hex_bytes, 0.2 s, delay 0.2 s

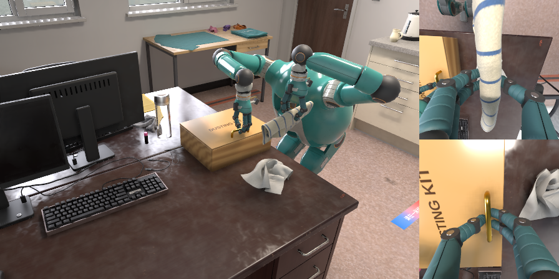R 143 664 1217, 0 100 0, 56 0 -83, 3, tips 0 -13 146, 12 7 148, -12 8 147. L 326 545 1117, -1 100 0, 55 0 -83, 23, tips 0 22 145, 12 -19 147, -12 -16 147. Base. Camera 810, 0 51 86, 100 -1 0

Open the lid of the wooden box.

800800800800800800FFF80089978680077979E8007737A3800800800800800800EED800800800800800800800800800800800800
